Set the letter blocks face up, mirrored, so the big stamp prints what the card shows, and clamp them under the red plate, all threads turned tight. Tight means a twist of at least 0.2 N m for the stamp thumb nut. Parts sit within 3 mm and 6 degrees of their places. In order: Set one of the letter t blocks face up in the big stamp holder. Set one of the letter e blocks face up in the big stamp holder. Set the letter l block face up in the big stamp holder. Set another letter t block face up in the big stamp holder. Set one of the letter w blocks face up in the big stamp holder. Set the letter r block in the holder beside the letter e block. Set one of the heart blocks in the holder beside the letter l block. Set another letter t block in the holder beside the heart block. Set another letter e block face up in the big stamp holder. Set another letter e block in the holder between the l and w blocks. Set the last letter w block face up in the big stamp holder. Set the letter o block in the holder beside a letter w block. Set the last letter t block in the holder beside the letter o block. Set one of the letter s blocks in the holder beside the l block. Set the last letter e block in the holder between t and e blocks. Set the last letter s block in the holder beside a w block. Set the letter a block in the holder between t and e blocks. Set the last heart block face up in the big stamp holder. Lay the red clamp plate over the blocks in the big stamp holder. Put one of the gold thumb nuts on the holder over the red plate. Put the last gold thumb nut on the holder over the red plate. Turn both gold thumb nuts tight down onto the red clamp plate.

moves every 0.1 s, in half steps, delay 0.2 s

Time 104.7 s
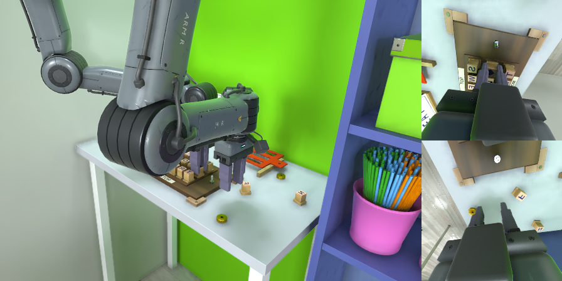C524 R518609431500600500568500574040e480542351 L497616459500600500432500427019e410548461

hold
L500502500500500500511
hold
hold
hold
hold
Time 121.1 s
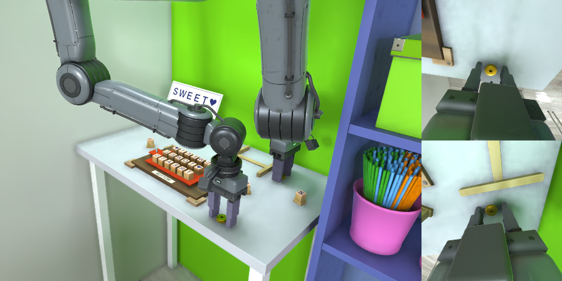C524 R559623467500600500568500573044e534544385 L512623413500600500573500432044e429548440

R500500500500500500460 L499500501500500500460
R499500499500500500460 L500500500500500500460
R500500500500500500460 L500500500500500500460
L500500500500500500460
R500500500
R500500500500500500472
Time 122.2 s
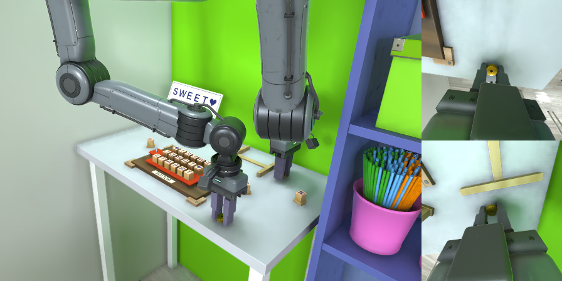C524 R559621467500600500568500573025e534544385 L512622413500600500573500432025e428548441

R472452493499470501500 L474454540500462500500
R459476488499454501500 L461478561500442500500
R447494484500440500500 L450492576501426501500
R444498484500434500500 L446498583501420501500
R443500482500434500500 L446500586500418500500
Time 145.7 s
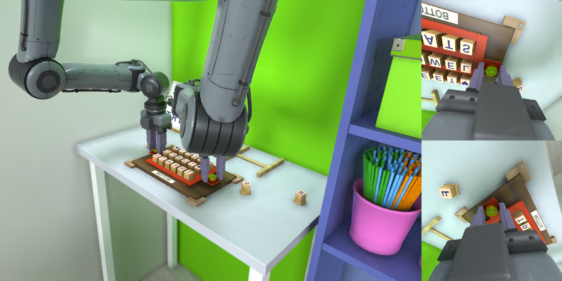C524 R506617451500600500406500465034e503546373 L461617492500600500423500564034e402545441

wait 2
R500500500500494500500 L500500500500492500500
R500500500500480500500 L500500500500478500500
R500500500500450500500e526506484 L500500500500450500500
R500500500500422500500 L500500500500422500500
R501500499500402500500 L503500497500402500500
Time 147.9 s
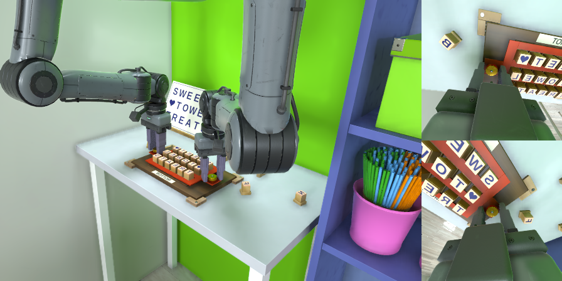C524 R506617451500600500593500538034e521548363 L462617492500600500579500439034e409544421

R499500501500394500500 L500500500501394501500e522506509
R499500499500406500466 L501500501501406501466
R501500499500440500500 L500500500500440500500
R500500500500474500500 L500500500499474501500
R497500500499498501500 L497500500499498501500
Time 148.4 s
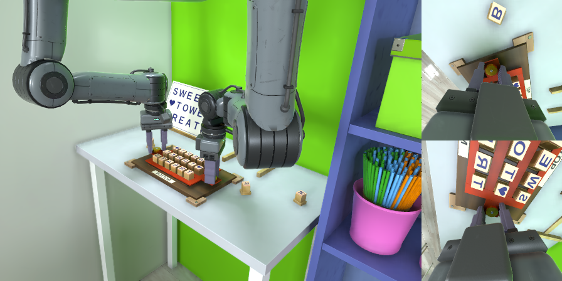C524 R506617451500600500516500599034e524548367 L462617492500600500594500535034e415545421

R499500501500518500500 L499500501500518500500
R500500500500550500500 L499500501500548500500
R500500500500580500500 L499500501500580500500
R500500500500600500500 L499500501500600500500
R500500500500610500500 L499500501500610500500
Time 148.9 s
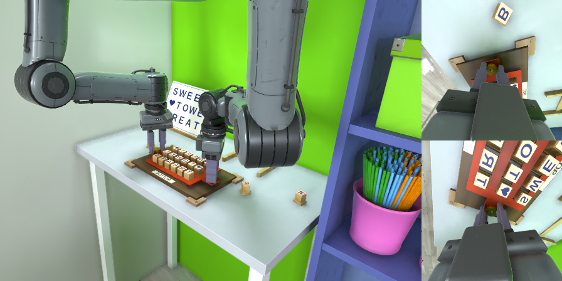C524 R506617451500600500522500597024e523548367 L462617492500600500595500530025e415545422

R500500500500614500500 L500500500500614500500
R500500500500614500500 L501500501500616500500
R500500500500614500500 L501500501500618500500
R500500500500616500500 L501500501500616500500
R500500500500616500500 L500500500500614500500
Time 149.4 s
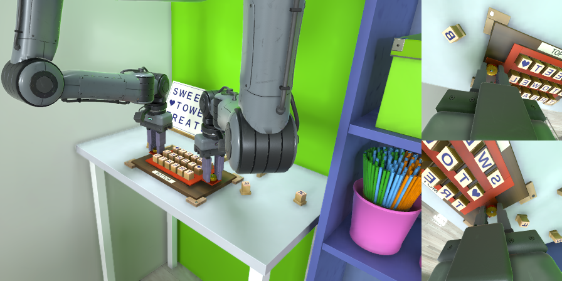C524 R506617451500600500595500532024e520548363 L461617492500600500575500434025e409544421

R499500501500614500500 L500500500499614499500
R499500501500614500500 L501500499499614499500
R499500501500614500500 L501500499500612500500
R499500501500614500500 L501500499500614500500
R497500500500614500500 L501500499500614500500
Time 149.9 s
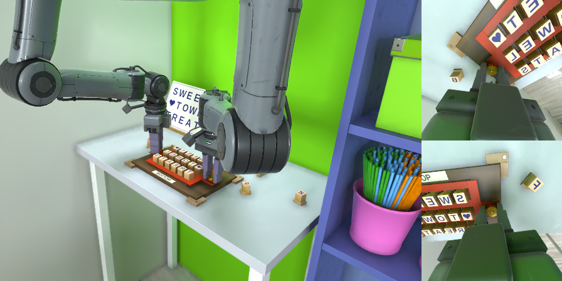C524 R506617451500600500579500439024e517548363 L461617492500600500486500401025e407544423

R497500500500614500500 L501500499500614500500
R499500501500614500500 L501500499500614500500
R499500501500614500500 L500500497500614500500
R499500501500614500500e468496521 L500500500500612500500e493504537
R499500501500608500500 L500500500500606500500
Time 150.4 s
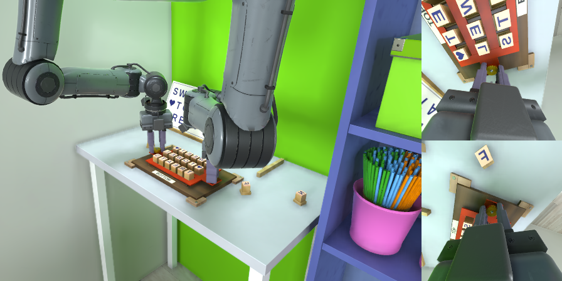C524 R506617451500600500483500402024e512548367 L462617492500600500406500466025e406545429

R499500501500594500510 L500500500500594500510
R499500501500562500500 L500500500500560500500
R499500501500530500500 L500500500500528500500
hold
hold
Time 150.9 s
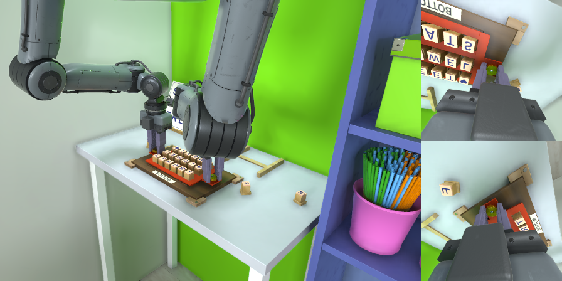C524 R506617451500600500408500461024e504546372 L462617492500600500420500560025e403545440

hold
L500500500500500500500
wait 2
R500500500500492500500 L500500500500492500500
R500500500500480500500 L500500500500478500500
R500500500500452500500 L500500500500450500500
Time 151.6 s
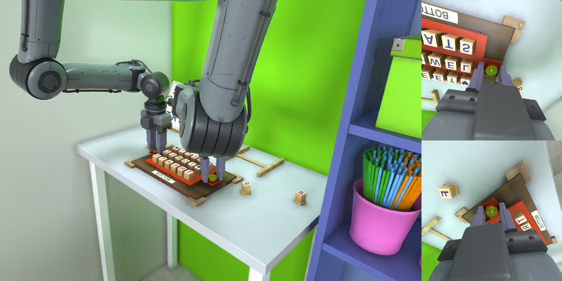C524 R506617451500600500407500464034e503546373 L462617492500600500423500563035e402545441

R500500500501422501500 L501500499500422500500
R501500499501402501500 L501500499500404500500
R500500497500394500500 L499500499500396500500
R500500500500392500500 L500500500500392500500
R499500501500392500500 L500500500501392501500
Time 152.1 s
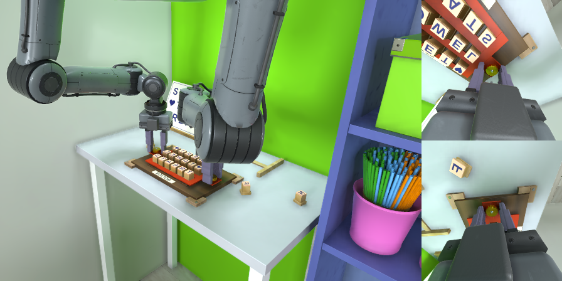C524 R506617451500600500448500415034e509547369 L462617492500600500400500503035e406546433

R501498501501394501500 L500500500501392501500
R500500500501394501500 L500498500500392500500
R500500500500392500500 L500500500500392500500
R500500500500392500500 L500500500501392501500
R499500501500392500500 L501500501501392501500
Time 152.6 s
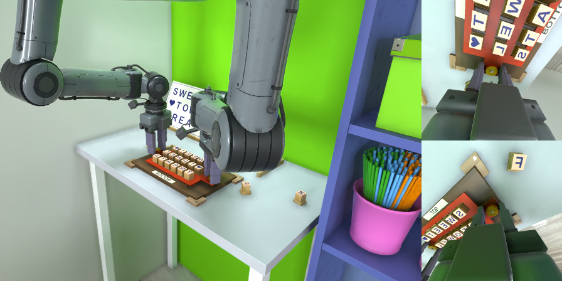C524 R506617451500600500546500411034e516548364 L461617492500600499447499415035e407545425

R497500500500392500500 L499500501500392500500
R500500500499392501500 L500500500500392500500
R503500500499392501500 L500500500501392501500
R500500503501392501500 L499500501501392501500
R500500500501392501500 L499500501500392500500
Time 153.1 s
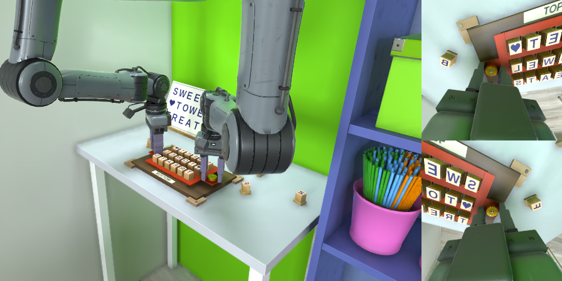C524 R506617451500600500600500495034e519548362 L462617492500600499546500411035e408544421

R499500499500392500500 L500500500500392500500
R500500500500392500500 L501500499500392500500
R500500500500392500500 L500500500500392500500e524504505
R500500500500392500500 L501500501501392501500
R500500500500392500500 L501500501501392501500
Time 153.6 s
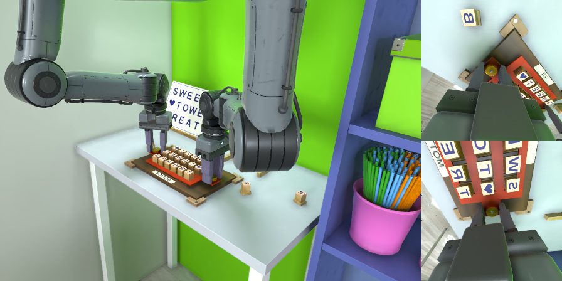C524 R506617451500600500555500583034e522548364 L461617492500600500600500494035e411544421

R499500501500392500500e524496535 L499502501500392500500
R497502500500396500500 L500502500500398500500
R503502500500408500466 L501504499500408500465
R501502499499440501500 L499502501500440500500
R499502499499472501500 L499502499499472501500
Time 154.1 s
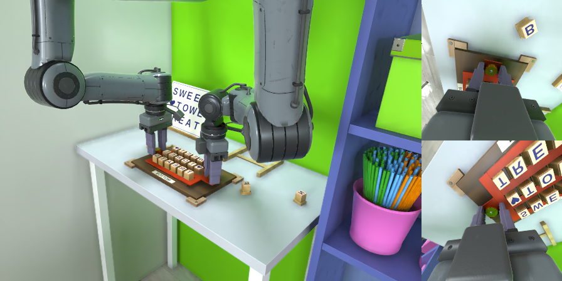C524 R506617451500600501467499594034e528547372 L462617492500600500565500576035e421545421

R500502500
R499502501500498500500
hold
hold
hold
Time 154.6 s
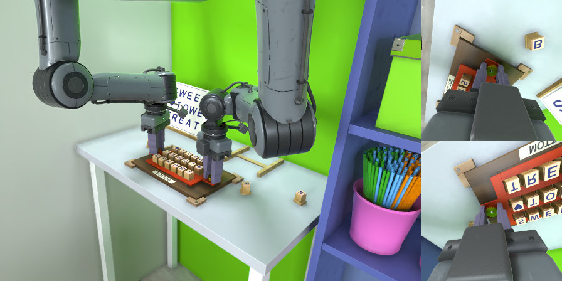C524 R506617451500600500440500580025e530547375 L462617492500600500540500592025e425546422

hold
R499502501500534500500 L499502501500532500500
R499504501500568500500 L499502501500566500500
R499504501500594500500 L499502501500594500500
R499504501500612500500 L499504501500612500500
R499504501500618500500 L499504501500618500500
R500506500500620500500 L499504501500622500500
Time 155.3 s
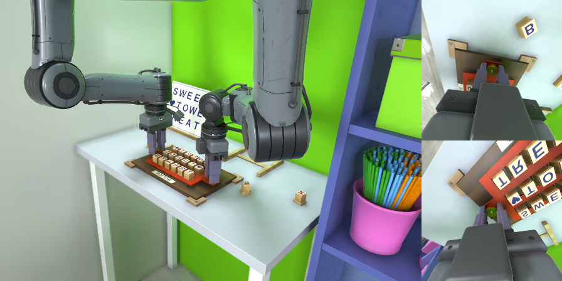C524 R506617451500600500478500598025e527547371 L462617492500600500574500568025e419545421

R500506500500624500500 L499504501500624500500
R500506500500624500500 L500504500500622500500
R499506499500622500500 L500506500501622499500
R499508499501620501500 L500506500501622499500
R499508499501614501500 L500506500500616500500
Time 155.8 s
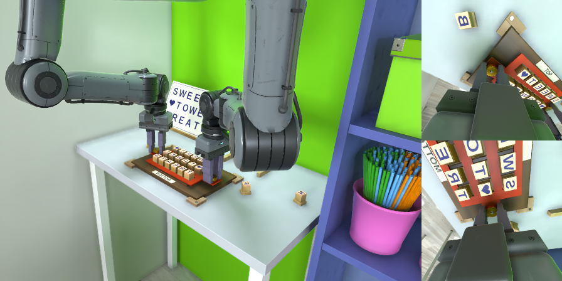C524 R506617451500600500578500563025e522548365 L461617492500600499594500465025e411544421

R499508499500608500500 L500506500500606500500
R499508499500600500500 L500508500500598500500
R499508499500590500500 L500508500500590500500
R499510499500582500500 L500508500500582500500
R499508499500576500500 L500508500500576500500
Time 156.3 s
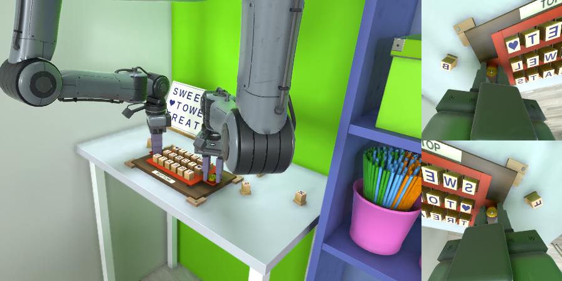C524 R506617451500600500595500468025e519548362 L461617492500600500520500402024e408544422

R497508500500570500500 L500508500500572500500
R497510500500566500500 L500508500500566500500
R497508500500564500500 L500508500500562500500
R497508500500560500500 L500508500500562500500
R497508500500560500500 L500508500500562500500
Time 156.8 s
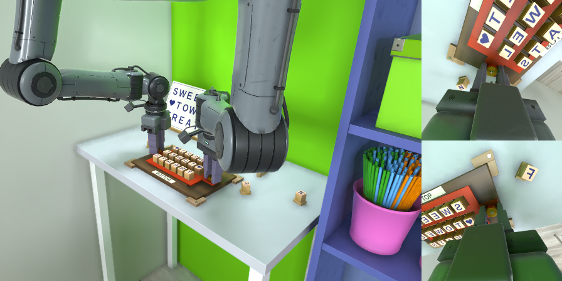C524 R506617451500600500560500420025e517548363 L462617492500600500460500408024e406544425

R497508500500562500500 L500508500500562500500
R497508500500560500500 L500508500500560500500
R497508500500560500500 L500508500500562500500
R497508500500560500500 L499508501500560500500e491500517
R499508499500556500500 L499508501500558500500
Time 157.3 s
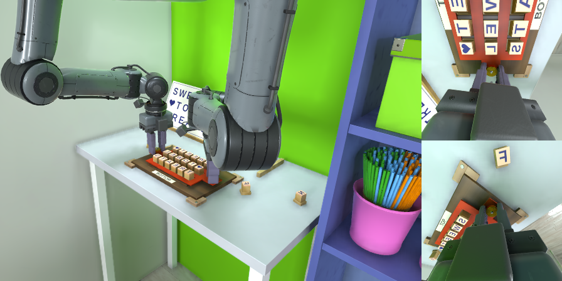C524 R506617451500600500511500401025e514548365 L462617492500600500420500440025e406545428

R500508500500554500500 L500508500500554500500
R500508500500552500500 L499508499500552500500
R499508499500548500500 L499508499500548500500
R500508500500540500500 L499508499500540500500
R499508499500526500500 L499508499500526500500
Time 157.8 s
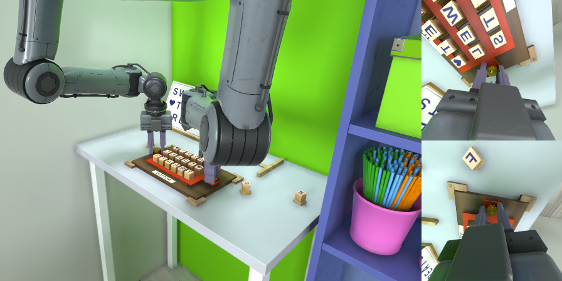C524 R506617451500600500459500409025e511548368 L462617492500600500401500489025e405545432

hold
hold
R499508499500514500500 L499506499500516500500
R499508499500524500500 L499508499500526500500
R500508497500528500500 L499508499500528500500
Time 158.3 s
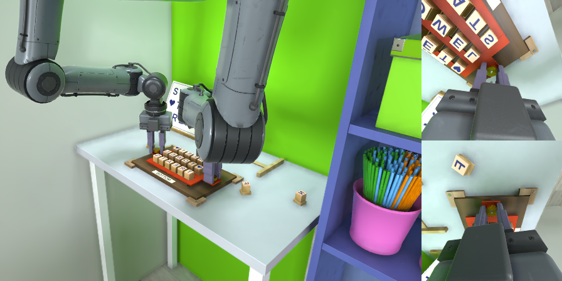C524 R506617451500600500444500417024e509547369 L462617492500600500400500506024e405545434

R500508497500528500500 L499508499500528500500
R500508497500522500500 L499508499500522500500
R500500500500496500500 L500500500500496500500
hold
hold
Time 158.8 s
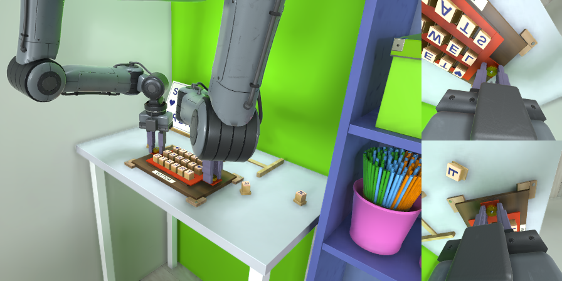C524 R506617451500600500431500428025e507547370 L462617492500600500403500523025e404545436

hold
hold
R500500500500510500500
R500500500500520500500
R500500500500526500500
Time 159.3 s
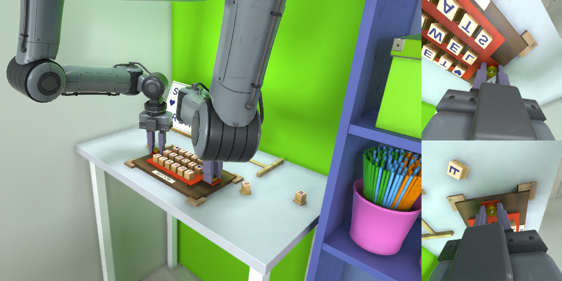C524 R506617451500600500433500426024e508547370 L462617492500600500402500519024e404546436

R500500500500492500500 L500500500500500500500
hold
hold
hold
hold
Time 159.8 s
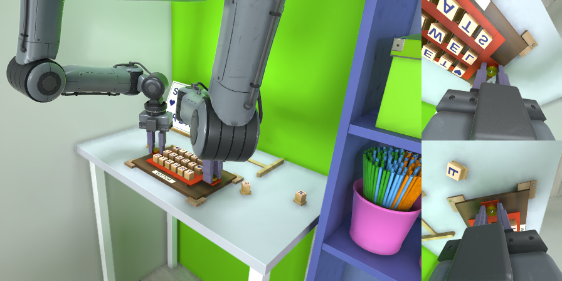C524 R506617451500600500431500427024e507547370 L462617492500600500402500520024e404546436

R500500500500506500500 L500500500500508500500
R500500500500514500500 L500500500500516500500
R500500500500518500500 L500500500500518500500
R501500501500518500500 L500500500500516500500
L500500500500510500500
L500500500500506500500
hold
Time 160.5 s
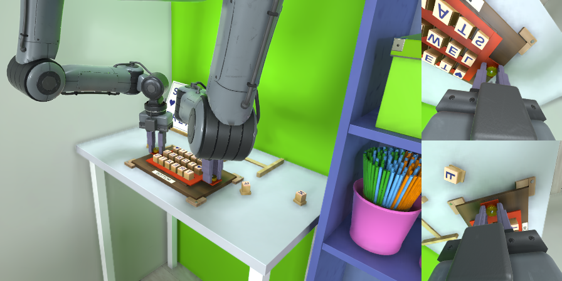C524 R506617451500600500426500433025e506547371 L462617492500600500404500528025e403545437

hold
R501500501500504500515 L501500501500502500515
hold
hold
hold
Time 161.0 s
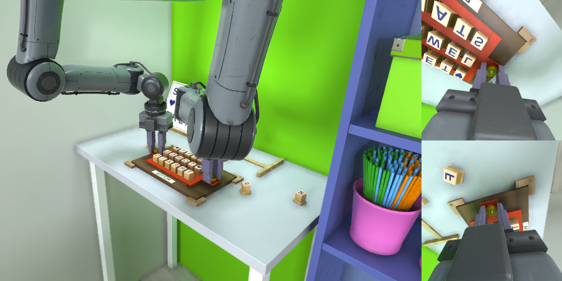C524 R506617451500600500424500435025e506547371 L462617492500600500405500530025e403545437

hold
hold
hold
hold
R500488500 L500488500
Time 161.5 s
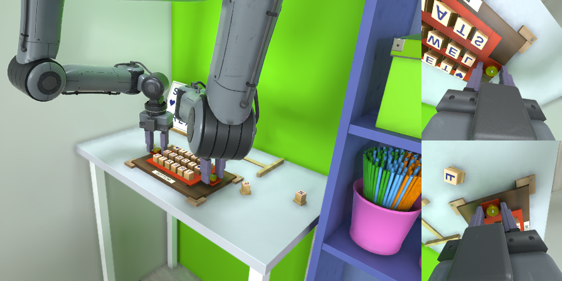C524 R506617451500600500423500436040e506547371 L462617492500600500405500531040e403545438

R500468500501500499500 L500468500
R503446500 L503454500500496500500e581506434
R506432497e613502510 L500450500500490500500e589498426
R509438492499500501540e603496503 L492462500499472501540e563494442
R513462485499500501540e563496494 L484482501499450501540e518494467
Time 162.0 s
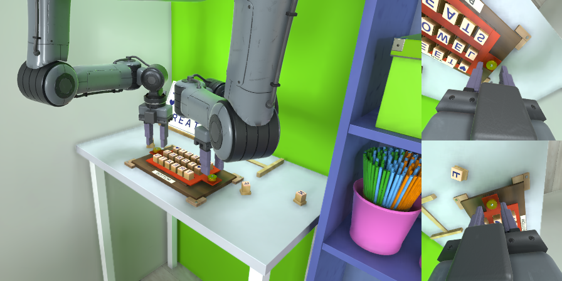C524 R506611451500600501423501436040e515548372 L462611493500600500405500530040e413546429

R513482485499500501540e529498481 L477496502501432501540e488496481
R518494484500498500540e514500474 L474500505501420501540e479496486
R522500480500500500540e510500475 L476500503500414500540e479494484
R523500481500500500540e507498478 L479500503500414500540
R522500483500500500530e508500479 L476500503500416500533
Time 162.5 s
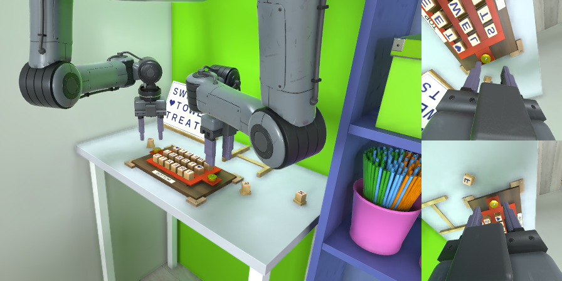C524 R510601448500600500423500436049e532547369 L457606493500600500402500480046e420545419

R521500481 L474500505500416500500
R522500483 L476500503500414500500
R522500483 L479500503501416501500
R518500484 L480500502501428501500
R515500486 L483500502500444500500
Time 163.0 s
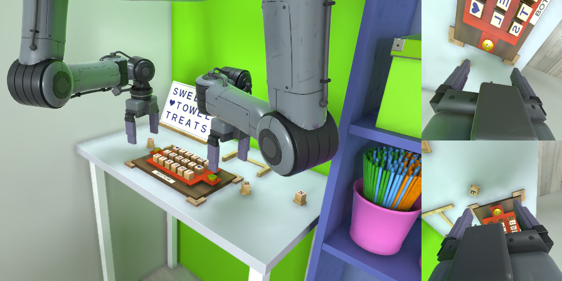C524 R517601442500600500423500436094e534547363 L450606494500600500455500410094e417543414

R512502492 L490500501500462500500
L496500501
R500500500 L499500501500496500500
hold
L500500500
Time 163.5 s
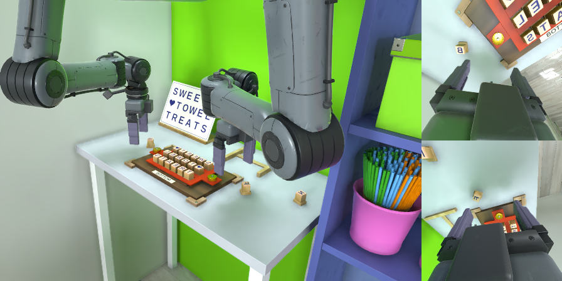C524 R519601440500600500423500436094e535547360 L447606494500600500492500400094e415542412

hold
hold
hold
hold
hold
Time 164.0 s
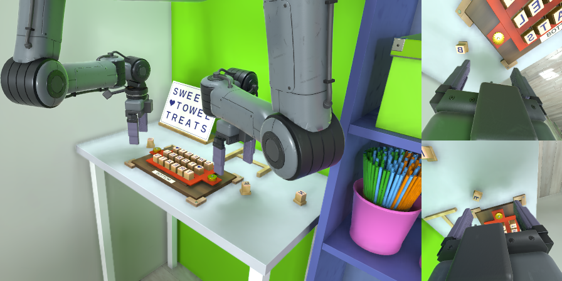C524 R519601440500600500423500436094e535547360 L447606494500600500492500400094e415542412

hold
hold
hold
hold
hold
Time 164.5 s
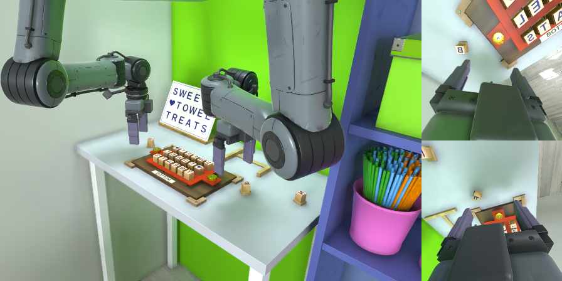C524 R519601440500600500423500436094e535547360 L447606494500600500492500400094e415542412

done
